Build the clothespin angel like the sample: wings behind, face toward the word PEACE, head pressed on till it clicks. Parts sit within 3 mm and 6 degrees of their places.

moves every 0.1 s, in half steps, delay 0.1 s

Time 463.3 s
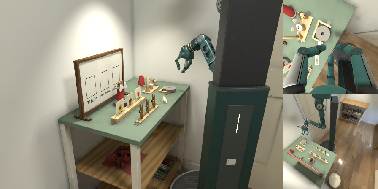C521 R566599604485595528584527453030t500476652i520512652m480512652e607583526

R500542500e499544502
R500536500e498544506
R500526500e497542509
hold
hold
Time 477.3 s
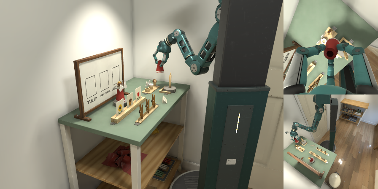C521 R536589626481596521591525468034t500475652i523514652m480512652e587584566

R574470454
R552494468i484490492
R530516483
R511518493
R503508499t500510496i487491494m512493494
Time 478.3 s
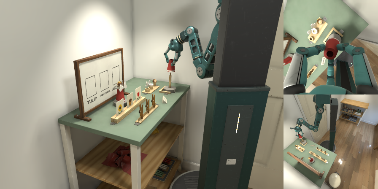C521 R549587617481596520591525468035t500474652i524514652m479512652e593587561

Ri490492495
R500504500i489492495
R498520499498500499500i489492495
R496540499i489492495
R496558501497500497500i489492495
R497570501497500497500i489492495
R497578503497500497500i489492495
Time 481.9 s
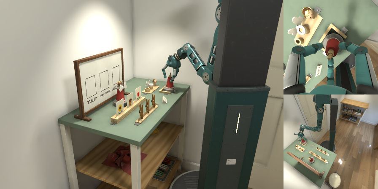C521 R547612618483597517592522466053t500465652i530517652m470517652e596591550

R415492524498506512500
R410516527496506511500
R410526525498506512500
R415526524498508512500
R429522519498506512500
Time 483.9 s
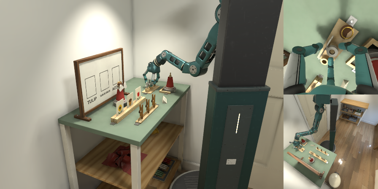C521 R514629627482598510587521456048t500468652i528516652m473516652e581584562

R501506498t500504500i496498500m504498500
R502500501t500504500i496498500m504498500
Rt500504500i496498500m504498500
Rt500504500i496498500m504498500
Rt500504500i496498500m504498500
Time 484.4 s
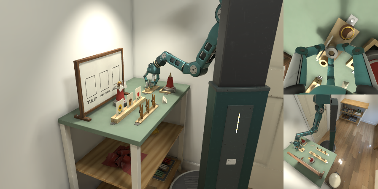C521 R514630627481598509587521456036t500474652i523513652m478513652e581584562

R500498500t500499500i499499500m501500500
R500494500t500504498i494497497m506496497
R500486500t500509496i488493494m512493494
R500474500t500513495i484491492m517490492
R503464499
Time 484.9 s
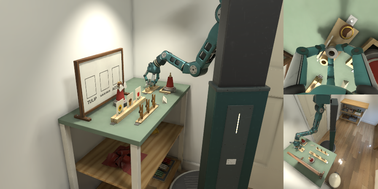C521 R514627627481598509587521456032t500475651i521512652m479512652e581584562

R518448496m515491493
R539436491
R563430484
R580432480
R589434477
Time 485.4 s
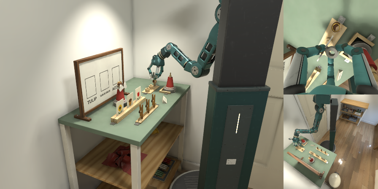C521 R526611624481598510587522456032t500475651i521512652m479512652e586586561

R589434477
R584436479
R577448481
R559478485
R535506491
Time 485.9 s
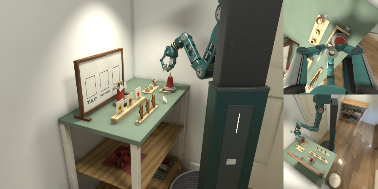C521 R546598619481598510587522456032t500475651i521512652m479512652e593588559

R517514495
R504508499
hold
hold
hold
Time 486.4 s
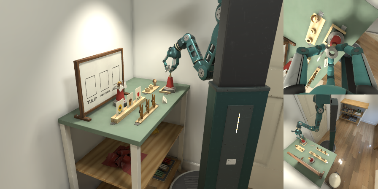C521 R548600619481598509587521456032t500475651i521512652m479512652e594588558

hold
R500504500
R500512500
R501522498499500502500
R501530498
R500534500
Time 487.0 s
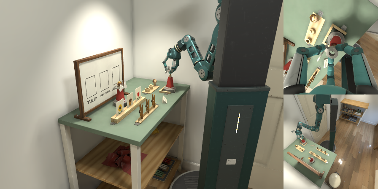C521 R548604618480598509587522456032t500475651i521512652m479512652e595589555

R500534500
R500532500
R500530500t500508497i489493495m512493495
R500518500t500503499i496498498m504498498
Rt500499500i501500500m499500500
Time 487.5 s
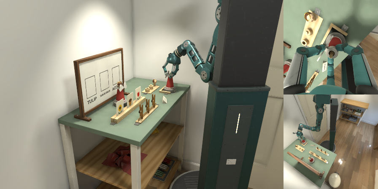C521 R547611618480598509587522456032t500475652i521512652m479512652e597590552

Rt500499500i501501500m499501500
Rt500498500i501501500m499501500
Rt500498500i502501500m498501500
Rt500494500i505503500m494504500
Rt500494500i506504500m493504500
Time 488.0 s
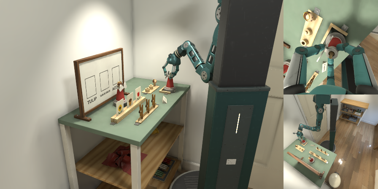C521 R548611618480598509587522456040t500471652i524514652m476514652e597590552

hold
hold
Rt500499501i501501501
hold
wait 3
R499470502
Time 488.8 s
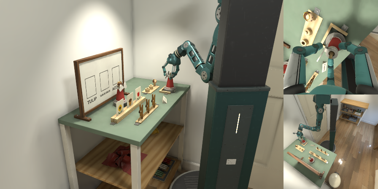C521 R548611618480598509587522456052t500466653i529517653m470517652e597590552

R494440506502500501500t500502500i498499500m502499500
R477424523503500503500t500503499i496498499m503498499
R458432540502500505500t500508498i491495497m509495498
R439458557503498510500t500502500i498499500m501500500
R427492567507498511500t500498501i502501501m499501501
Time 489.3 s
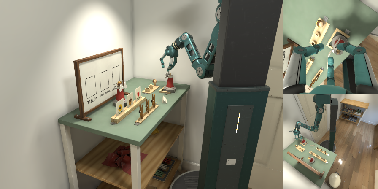C521 R540596626477597511586526456039t500472651i523514651m476514651e590585564

R426526569507500511500
R435548564507500511500
R451568546505500510500
R468580531
R484574514503502503500
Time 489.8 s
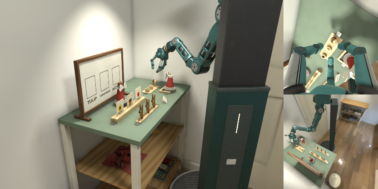C521 R525609640469594514584534458047t500468653i527516653m473516652e586582569

R496554505
R500530500
hold
hold
hold
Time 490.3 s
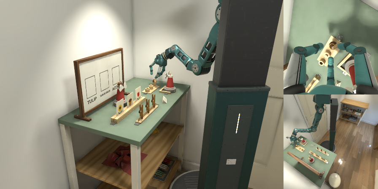C521 R524616640469594516584535458047t500468653i527516653m473516652e587583567

hold
R497526501496500494500
R495548502494502487500t500503500i497498500m502499500
R492554504496502488500t500506500i495497500m504498500
R492540504498500495500
R497524501499500497500t500506500i495497500m504498500
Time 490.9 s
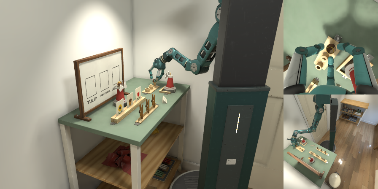C521 R523626641475596513585528456037t500474653i523513653m476514652e584582568

Rt500506500i495497500m504498500
Rt500506500i495497500m504498500
Rt500506500i495497500m504498500
Rt500501500i499500500m504498500
Rt500504498i495497498m504498499
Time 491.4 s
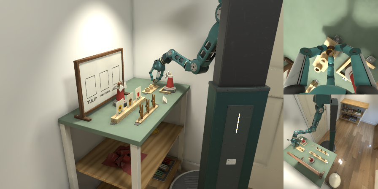C521 R523626641476596513585527456028t500479653i519511653m480512653e584582569

Rt500510495i487493493m511494494
R500494500t500513494i484491491m514492492
R500486500
R500474500t500513495i484491492m514492493
R503464499t500511495i486492493
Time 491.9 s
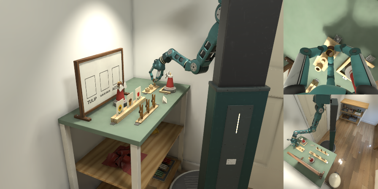C521 R523623641476596513585527456025t500481652i517510652m481511652e584582569

R503442497
R506426496
R516416485
R531416473
R550428456t500513494i484491491m516491492
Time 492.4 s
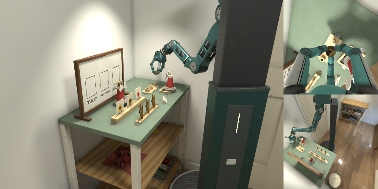C521 R527604637476596513585528456025t500481652i517510652m481511652e585582569

R562444446t500514494i482490490m518490491
R569458438498498499500t500516492i480488488m520489489
R572466437
R569476440
R560488445t500515493i480489489
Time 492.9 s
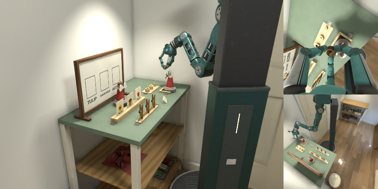C521 R543595623475596513586528457024t500481652i517510652m481511652e592587561

R541506462
R522520480
R509518493t500513494i483491491m517491491
R503510499t500510495i486492493m514492493
hold
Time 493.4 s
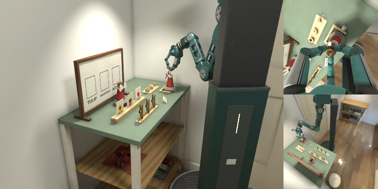C521 R549597618476596513586527456025t500481652i517510652m481511652e596589556

hold
hold
R497504501
R497512503498500499500
R497520501
R500526500
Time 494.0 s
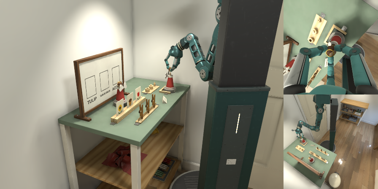C521 R549599618476596512586527456025t500481652i517510652m481511652e596589555

R500530500
R500526500
R500516500
hold
Rt500512495i484491492m516491492
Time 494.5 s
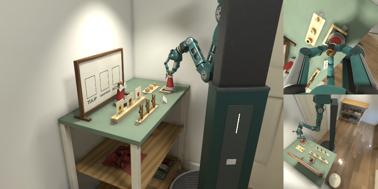C521 R549604618476596512586527456025t500481652i517510652m481511652e597590553

Rt500514494i482490490m518490490
Rt500515493i480489489m520489489
Ri480489489
Ri480489489
Ri480489489
Rt500518491i477487486m523487486
R500508500t500522488i472485481m528484481
R500514500t500523488i471484480m529484481
R501520498
R501524498i471484481
R500526500
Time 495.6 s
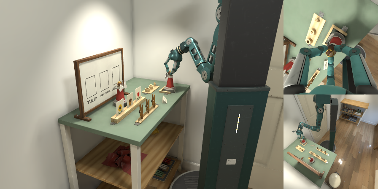C521 R549604618475596513586528457024t500481652i517510651m481511651e597590552

R500530500
R500532500
hold
hold
R503532499
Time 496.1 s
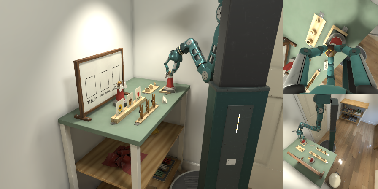C521 R549605618474596514585529457024t500481652i517510651m481511651e598590551

hold
hold
R501522498
R501514498
R500506500
R500498500
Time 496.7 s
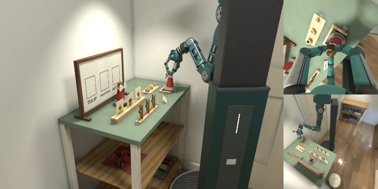C521 R549604618475596513586528456023t500481652i517510651m481511651e597590552

R500494500
R500490500
Rt500518491i477487486m522487487
Rt500516492i479488487m520488489
hold
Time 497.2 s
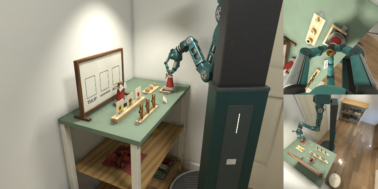C521 R549603618476596512586527456024t500481652i517510652m481511651e597590553

R500500500
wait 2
R500504500
R500508500
R500510500
R500508500t500512495i484491492m516491492
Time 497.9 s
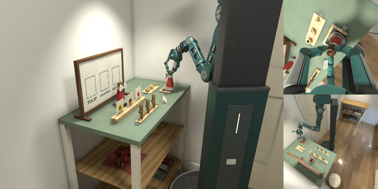C521 R549604618476596512586527456024t500481652i517510652m481511652e597590553

Rt500504499i494497498m506497498
Rt500499500i501500500m499500500
hold
Rt500499499i501501499m499501499
Rt500498500i502501500m498501500
Rt500494500i506503500m495503500
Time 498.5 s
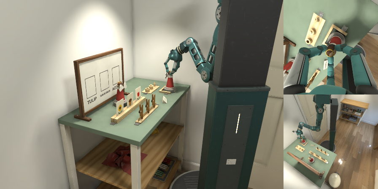C521 R549604618476596512586527456029t500479652i519511652m479512652e597590552

Rt500490500i507504500m493504500
Rt500493500m495503500
Rm499501500
R500496500m501499501
R503478497
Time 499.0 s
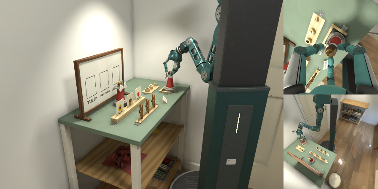C521 R549604618476596512586527456044t500470652i526515652m473516652e597590552

R508458495t500496501i504502501m497502501
R513438494t500492500i507504500m493504500
R513428494t500493500
R513432494i504502500
R510444495
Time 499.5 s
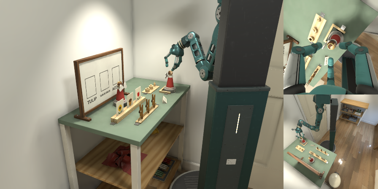C521 R551590617476596512586527456059t500462652i532519652m467519653e595588560

R508462496
R505474498
R503488499500500500500
hold
hold
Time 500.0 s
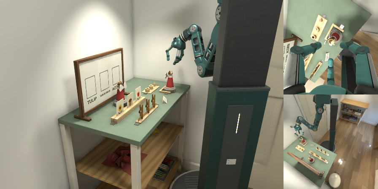C521 R553584616476596512586527456060t500462652i533519652m467519653e594586564

hold
hold
hold
hold
hold
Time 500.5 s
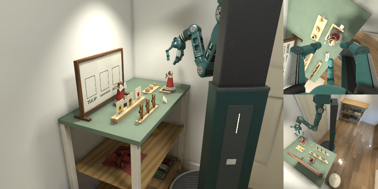C521 R553584616476596512586527456060t500462652i533519652m467519653e594586564

hold
hold
hold
hold
hold
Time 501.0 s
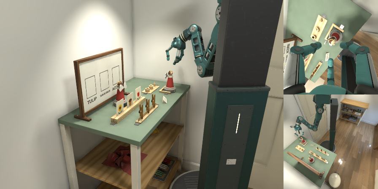C521 R553584616476596512586527456060t500462652i533519652m467519653e594586564

done
